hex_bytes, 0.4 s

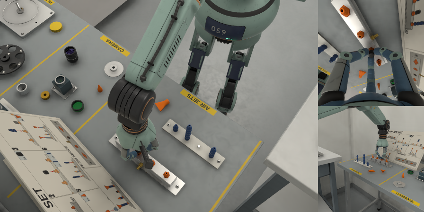R -54 783 310, -1 100 -1, -99 0 16, 14, tips 0 -14 147, 14 8 147, -13 8 147. Camera 842, 0 87 49, 100 0 0

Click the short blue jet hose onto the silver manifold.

71270B6007C9897771CB68007B57F78328217F77C28207F8
